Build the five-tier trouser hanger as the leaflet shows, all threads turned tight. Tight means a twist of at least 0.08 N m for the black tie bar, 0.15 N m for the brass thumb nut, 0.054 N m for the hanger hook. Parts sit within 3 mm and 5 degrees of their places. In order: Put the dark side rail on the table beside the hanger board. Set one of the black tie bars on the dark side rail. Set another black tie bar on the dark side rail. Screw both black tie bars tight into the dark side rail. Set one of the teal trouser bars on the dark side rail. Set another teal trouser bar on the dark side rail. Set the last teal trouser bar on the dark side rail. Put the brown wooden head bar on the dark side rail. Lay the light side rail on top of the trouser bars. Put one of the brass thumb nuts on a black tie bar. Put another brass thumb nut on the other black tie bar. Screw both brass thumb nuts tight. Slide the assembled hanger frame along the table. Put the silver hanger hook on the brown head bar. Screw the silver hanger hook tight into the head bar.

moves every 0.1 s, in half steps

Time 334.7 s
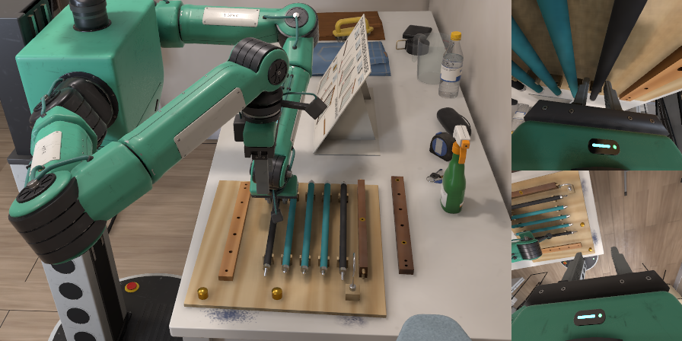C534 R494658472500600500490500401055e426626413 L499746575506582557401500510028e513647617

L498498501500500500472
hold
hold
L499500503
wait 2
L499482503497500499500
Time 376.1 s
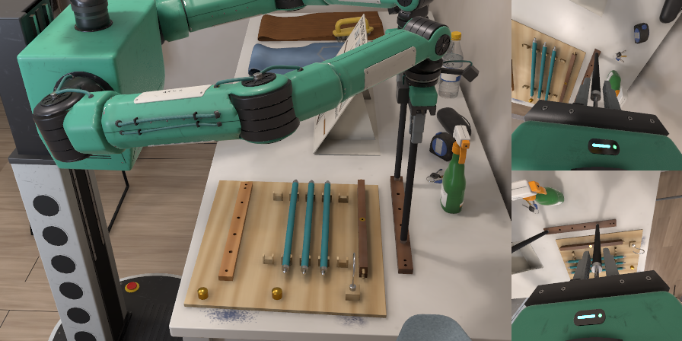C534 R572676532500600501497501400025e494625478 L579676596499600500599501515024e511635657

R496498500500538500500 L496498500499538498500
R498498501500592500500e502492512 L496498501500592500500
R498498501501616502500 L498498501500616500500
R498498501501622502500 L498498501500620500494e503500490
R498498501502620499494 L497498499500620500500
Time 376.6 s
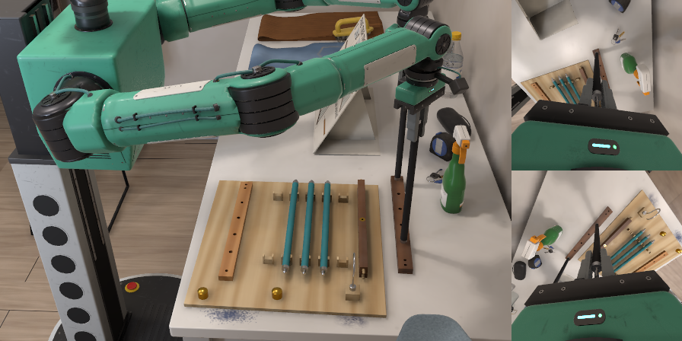C534 R572676532500600500422500437015e494622479 L579676596499600500576501435015e511636657

R496498500502620499500 L497498499500620500500
R497498499502620499500 L497498499499620498500e503502492
R497498499500622500500 L497498499500622500500
R498498501500620500500 L497498499500622500500
R498498501500620500500e501490513 L497498499499622498500e499502492
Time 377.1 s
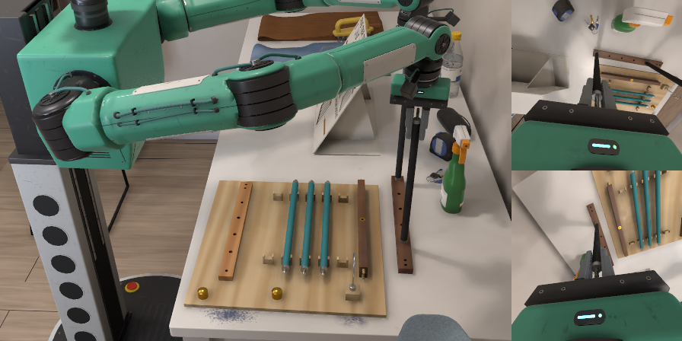C534 R572676532500600500408500540015e493620480 L579676596499600500477500403015e511636657

R497498499500620500500 L496498500499620498500
R496498500500620500500 L496498500500620500500
R496498500500620500500 L497498499500620500500e500500494
R498498501500620500500 L497498499500620500500
R498498501501620502500e498488518 L497498497499620498500
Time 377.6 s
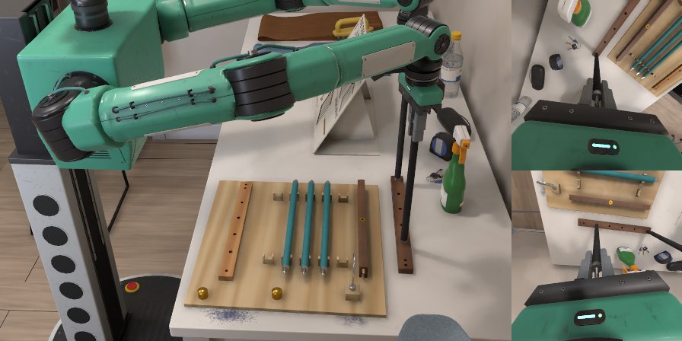C534 R572676532500600500493500600015e492616481 L579676596499600501403499475015e511636657

R497498499501620502500 L497498497500620500500
R496498500500620500500 L497498499500620500500e502504493
R496498500500620500500 L497498499499620498500
R496498500501620502500 L497498499499620498500e502500495
R498498501501620502500 L497498499500620500500
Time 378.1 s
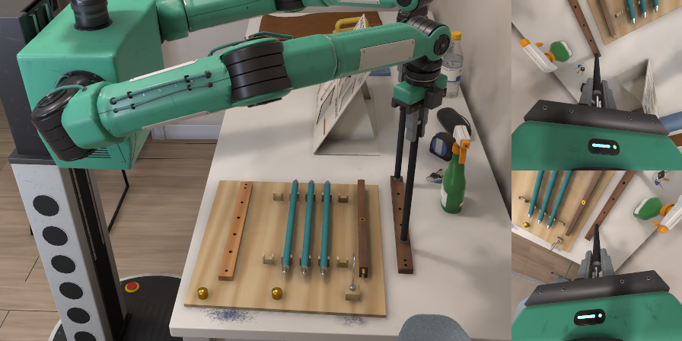C534 R572676532500600500585500553015e491611484 L579676596499600500433499574015e511636657

R498498501501620502500 L497498499500620500500
R497500499500620500500 L497498499499620498500e502500495
R496500500500620500500 L497498499499620498500
R497498499500614500500 L497498499499614498500
R497498499501572502500 L497498499500572500500
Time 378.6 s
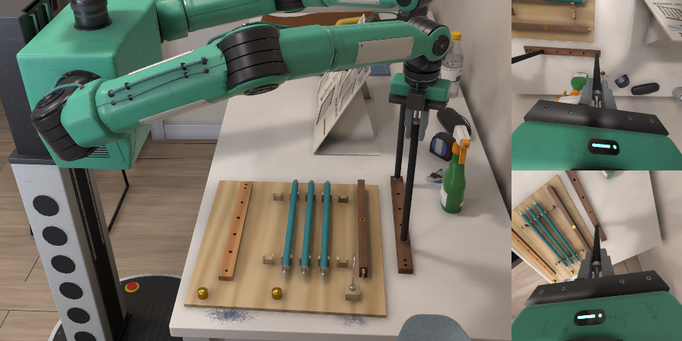C534 R572676532500600500588500453015e490607486 L579676596500600500530500595015e511637657

L497498499500528500500
R497498499500504500500 L497498499
hold
hold
R496498500500452500510 L497498499499452498510e503498492
R496498500500404500500 L497498499500404500500
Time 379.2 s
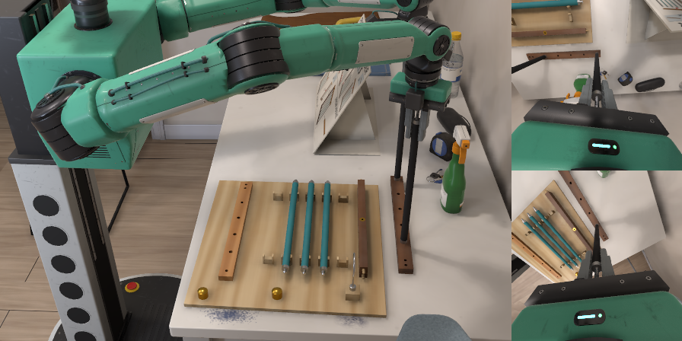C534 R572676532500600500591500460016e490607486 L579676596500600500523500597025e511637657

R497498499500380500500e507524497 L498498501500380500500e502498493
R499498498502380499500 L497498499500380500500
R497500499502382499500 L496498500500382500500
R496500500499380498500 L496498500500380500500e502502493
R496498500499380498500 L498498501500380500500
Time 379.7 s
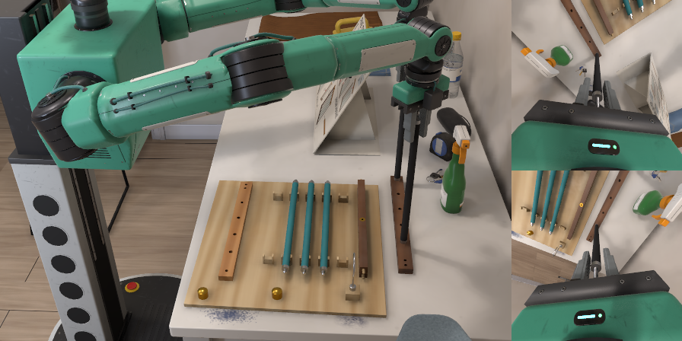C534 R572676532499600500578500562025e492612483 L579676596500600500425499566025e511637657

R496498500499382498500 L498496501500380500500e503498490
R497498499500380500500 L496500500500380500500
R497498499500380500500 L497498499500380500500
R497498499502382499500 L497498499500382500500e504500488
R497498499501380497500e507516502 L497498499500380500500
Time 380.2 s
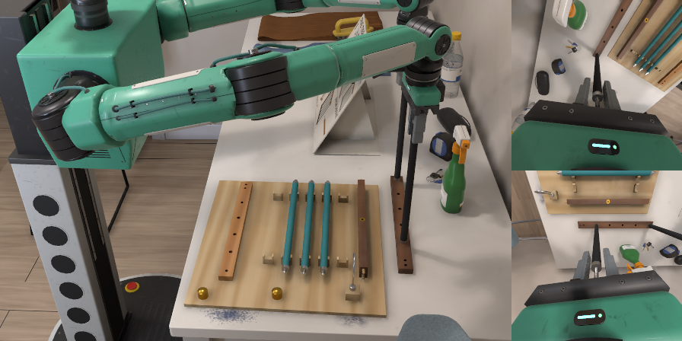C534 R572676532499600500482500598025e493616481 L579676596499600501406500465025e511637657

R497498499499380498500 L496496500500380500500
R498498501499380498500 L496498500498380501500
R498498501500380500500 L498498501498380501500e502500493
R497498499500382500500 L498500501500382500500
R497498499500382500500 L497496499500382500500
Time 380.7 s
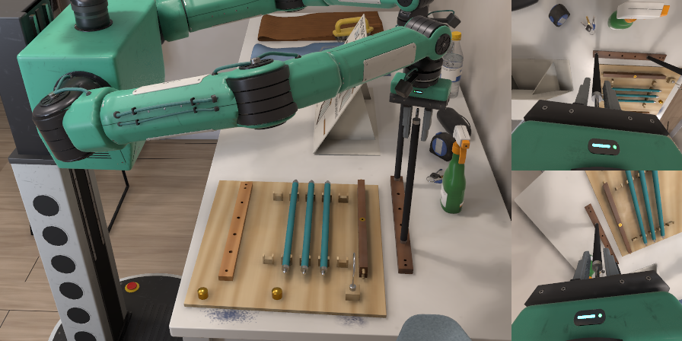C534 R572676532500600499405500530025e493620480 L579676596499600500488500401025e511636657

R496498500502380499500 L495498498500382500500e502498493
R497498499502380499500e506512504 L497498499500380500500
R497498499499382498500 L498498501500380500500
R497498499499382498500 L497498499500382500500
R496500500500382500500 L497498499500382500500
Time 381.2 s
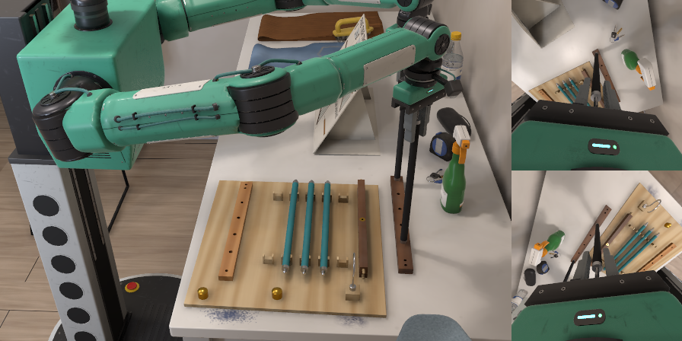C534 R572676532501600500428500430025e494622479 L579676596499600500581501442025e511636657

R497498499500380500500 L497498499500380500500e502502493
R497498499499388498500 L498498501499388498500
R497498499500424500500 L496496501499424498500
R496498500500474500475 L496498500500472500475
R498498501500540500500 L497498499500540500500
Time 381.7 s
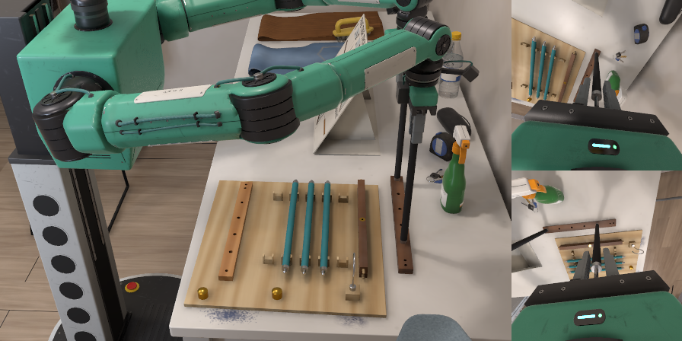C534 R572676532500600500496500400020e494625478 L579676596500600500599500514023e511636658

R497498499500592500500 L497498499500594500500e503498490
R498498501500618500500e501488513 L497498499500618500500
R497498499500624500500 L497498499500622500500
R497498499500622500500 L497498499500622500500
R497498499500622500500 L497498499500624500500e500500494
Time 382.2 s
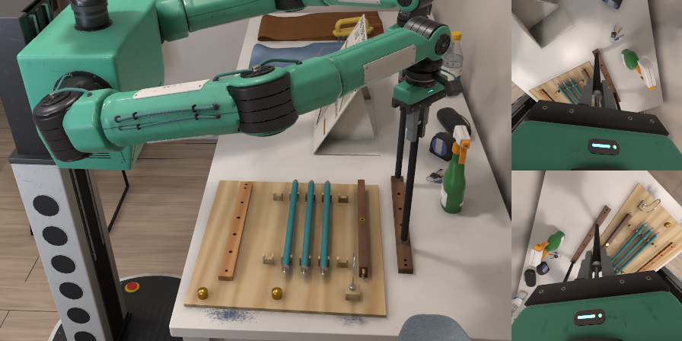C534 R572676531500600500415500448015e494622479 L579676596499600500567501426015e511636657

R496498501500622500500 L496498500500624500500
R496498500502624499500 L496498500500624500500
R496498501502624499500 L497498499500624500500
R498498501503624501500e501490514 L497498499500624500500e505500492
R498498501501624502500 L497498499500622500500
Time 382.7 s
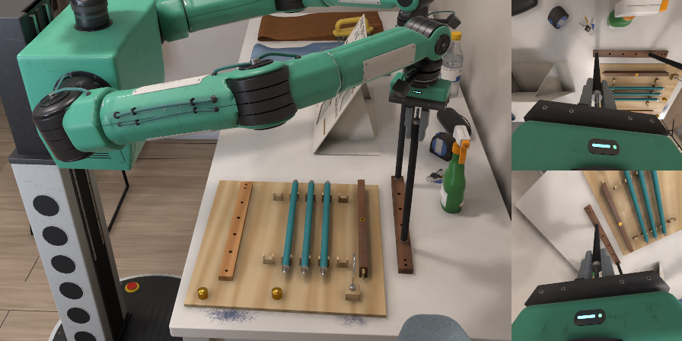C534 R572676532500600500416500554015e493619480 L579676596499600500462500408015e511636657

R496498500500624500500 L497498499500622500500
R496498500500624500500 L497498499499624498500e503500492
R497498499500622500500 L497498499499624498500
R498498501501622502500 L497498499500624500500
R498498501501622502500 L497498497500622500500e502502493
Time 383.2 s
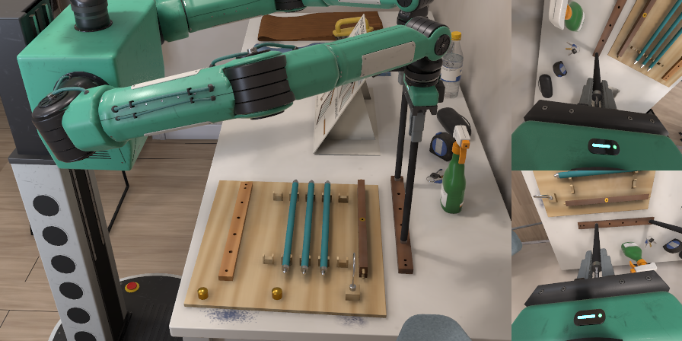C534 R572676532500600500511500599015e492615482 L579676596499600501400499494015e511636657

R496500501501624502500 L497498499499624498500
R496500500500624500500e499486515 L497498499499624498500
R496500500500622500500 L497498499499622498500
R497500499501624502500 L497498499500624500500e502500493
R498500501501624502500 L497498499500624500500
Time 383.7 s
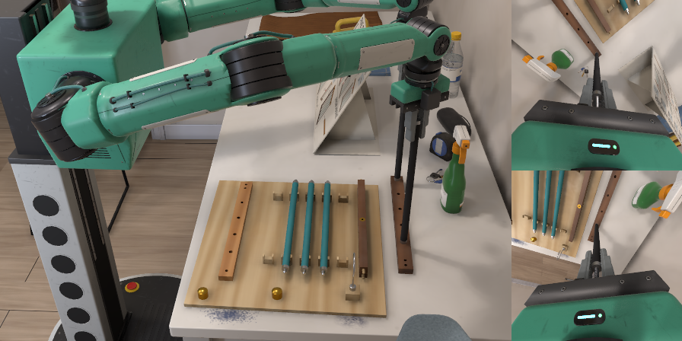C534 R572676532500600500594500533015e491610484 L579676596500600501451499587015e511637657

R497500499500616500500 L497498499500614500500
R497498499500574500500 L497498499500574500500
R497498499500528500500
R497498499500506500500
hold
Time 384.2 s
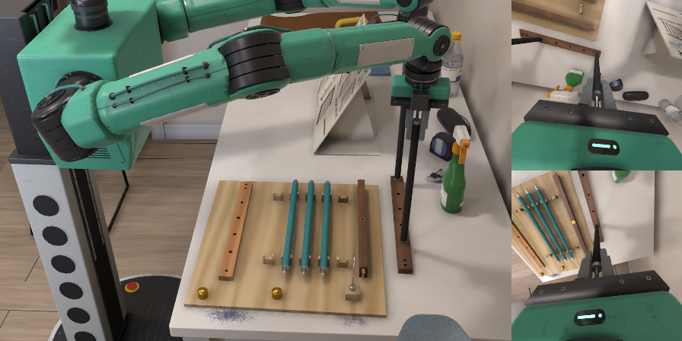C534 R572676532500600500598500479015e491608485 L579676596500600500503500600015e511637657

hold
L497498499500528500500
L497498499500550500500e502496493
L497498499500540500500
hold
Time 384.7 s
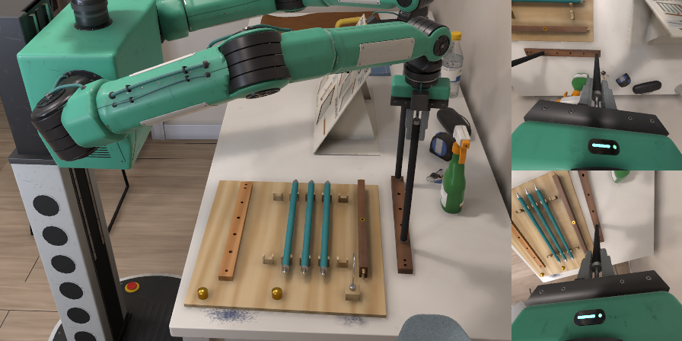C534 R572676532500600500598500478015e491608485 L579676596500600500527500596015e511636657

L496498500500504500500
hold
R497498499500500500517 L496498500500500500517
hold
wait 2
R497498497 L496498500
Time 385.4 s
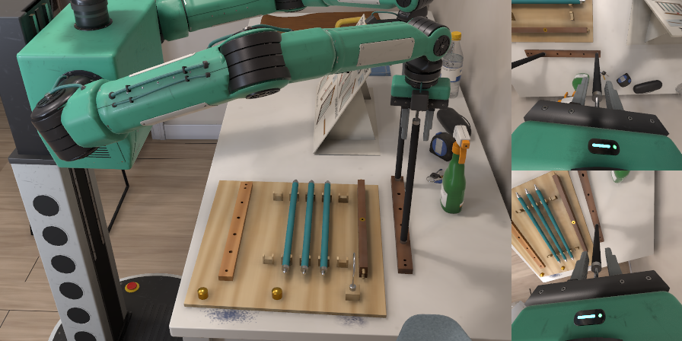C534 R572676532500600500598500478032e491608485 L579676596500600500527500596032e511636658

R493496481 L481494505
R489494461 L461492509
R482490438 L436490512502494499500
R475488424502496499500 L417492507504486499496
R467492427504482499500 L416498494509472496500e488496530
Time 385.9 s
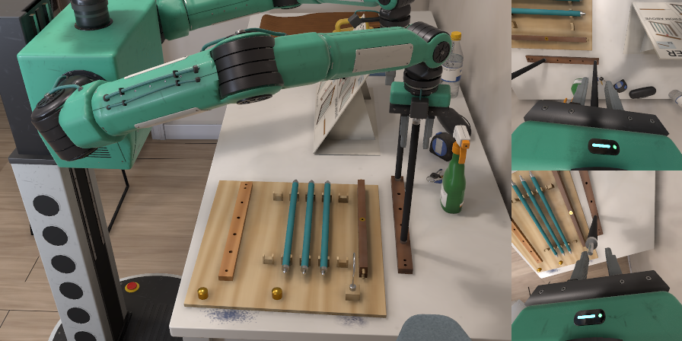C534 R569675520500600501598500479032e487606475 L567675598500600502523498597031e508637667

R461496442507466497500e468498435 L422508477514458497496e499492503
R456500457509452496500 L424520463518446495500e505490481
R450502466511442496497 L419532458521440492500e508480471
R446504472512436493500 L424542459521438488500e511478461
R443502470513434490500 L428552457520436486500e513476450
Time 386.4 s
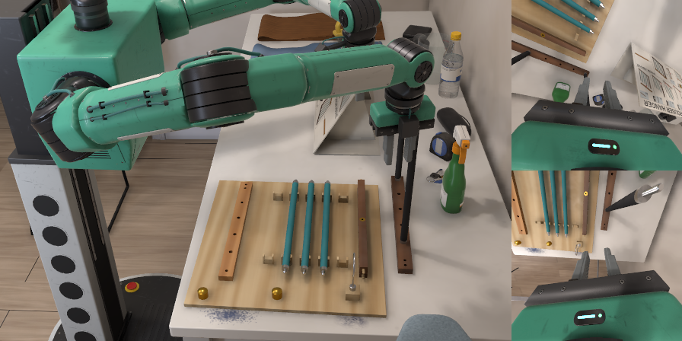C534 R557676509502600510597496523029e477606456 L547682589503598519475483595027e508633664

R442504471513432490500 L437566458519434484500e516482436
R442502471513430489500 L445576457521434481500
R442504471514430486500 L453588456519436478500
R442504471513432484500 L460598458518438474500
R442504471512434482500 L469604458517440472500e516552414
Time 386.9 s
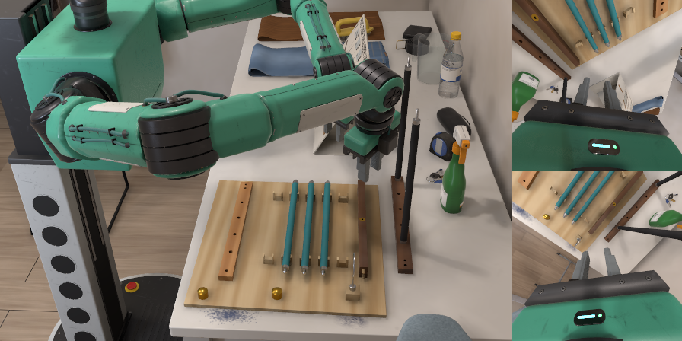C534 R542677501503597523564480574029e463614436 L534703578505592539424478561027e513635646

R442502473512434480500 L476608460517444472500e511556408
R442502473511434479500 L484606463515450473500
R442502473511434479500e445534453 L490600469514458475500
R442502473512434476500 L494586474510464477500
R442502473511434474500 L497568480507472480500
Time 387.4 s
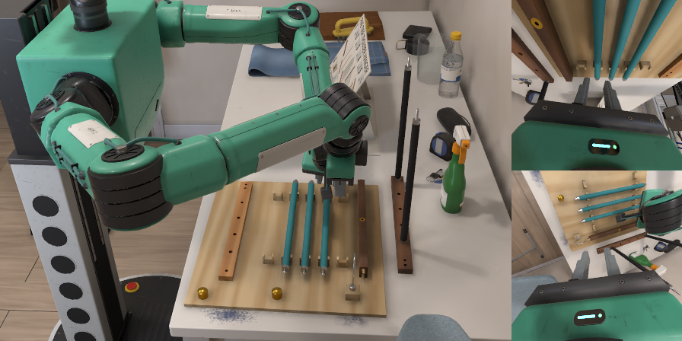C534 R528678493504593536506464593029e447623422 L530730568505584554402493521027e514651624

R440502474511436472500 L497550486506480487500
R440502474510436470500 L497534493503488490500
R442502473511438468500 L497516497
R442502473510438466500 L498504501499498498500
R442502471510438464500 L499498503500500500500
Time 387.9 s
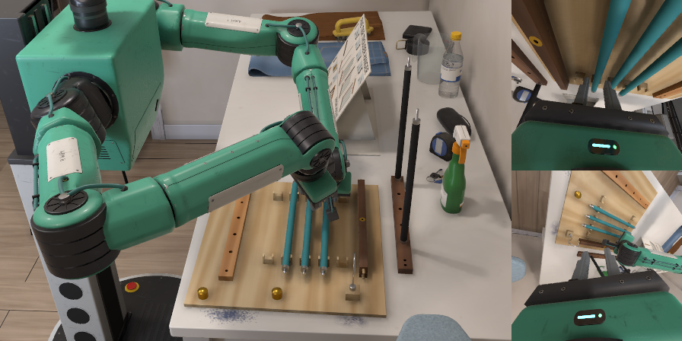C534 R513679485506588548445463575029e429634412 L530738566506582557401500510027e513657619

R442502473510440464500 L499498503
R444502472512442463500
R447502473509446462500
R450500476508452465500
R456500481507458469500
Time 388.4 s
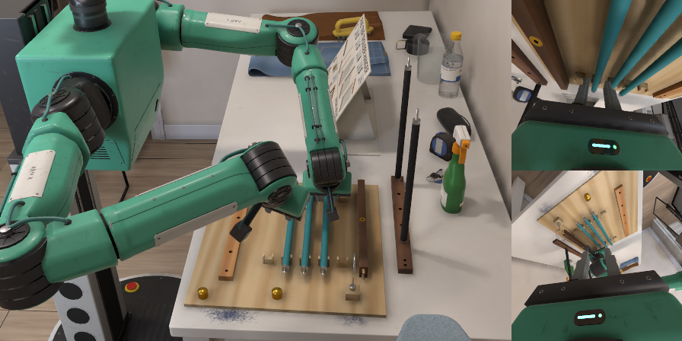C534 R499680478507581558407484534029e410642408 L530738566506582557401500511027e513657619

R464500486507464474500
R472500487505472479500
R477498492503480486500
R485498495503486490500
hold
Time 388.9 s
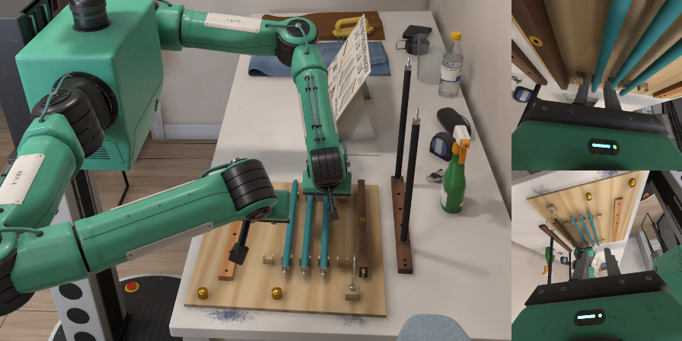C534 R492681474507577564401499511029e401644408 L530738566506582557401500511027e513657619

R496498501
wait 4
R499498503
R500498506 L500498504
hold
hold
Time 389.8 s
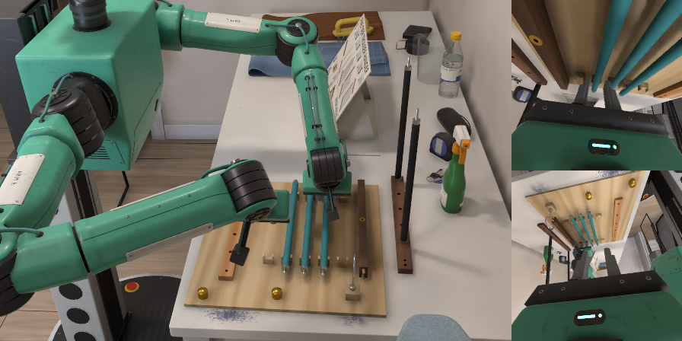C534 R492681474506577564401500510029e401644408 L530738566506582557401500511027e513657619

hold
L498508511
L497518520499498498500
L499524524
L500526523
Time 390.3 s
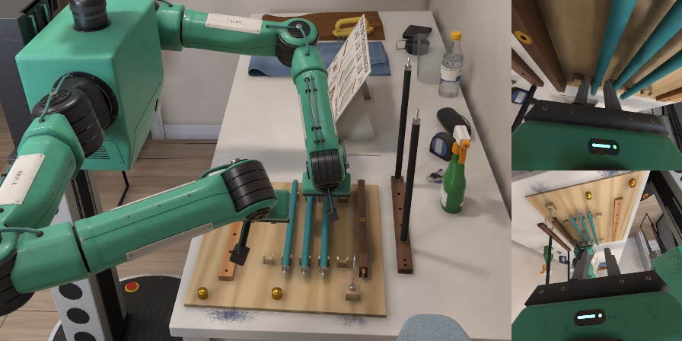C534 R492681475506577564401500510029e401644408 L530742570506582557400500510027e513658621

L502524521
L500520517
L500512511
L498504505
hold
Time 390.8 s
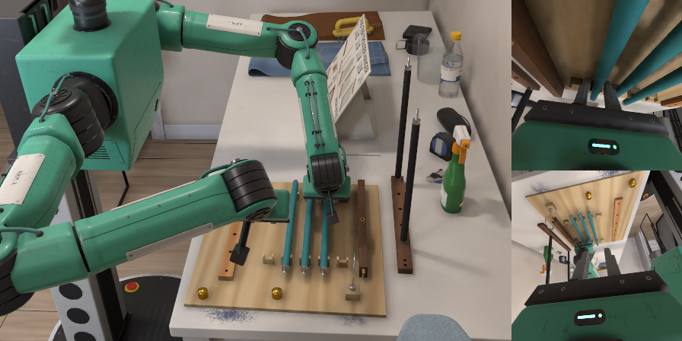C534 R492681475506577564401500510029e401644408 L530746573506582557400500510027e513661624

L498498501498500501473
hold
L499498503500500500500
hold
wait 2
L499482503e502482499
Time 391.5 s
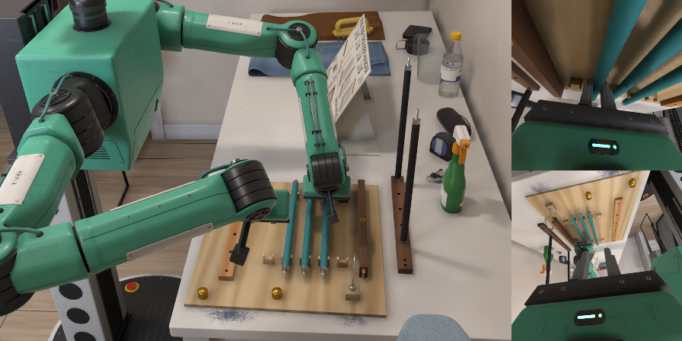C534 R492681474506577564401500510029e401644408 L530746573506582557400500510015e513661624

L501466502497500497500
L503460501488498492500
L503462503482496486500
L508468503472496479500
L511470500466496473500
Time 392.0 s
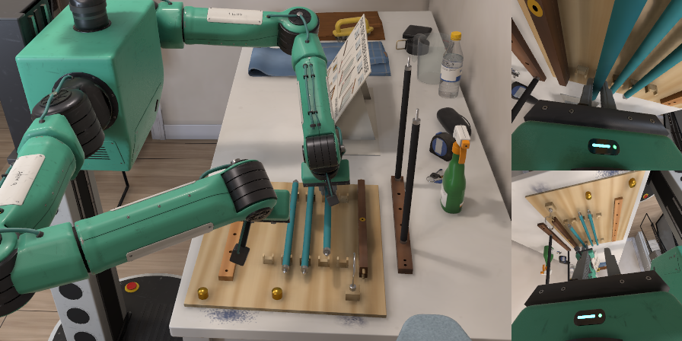C534 R492681475506577564401500510029e401645408 L532737573514587547401511507015e514654632

L514472503460492468500
L519468504455488466500
L524468506450486464500
L528470506450482464500
L531470507448478465500e481508578
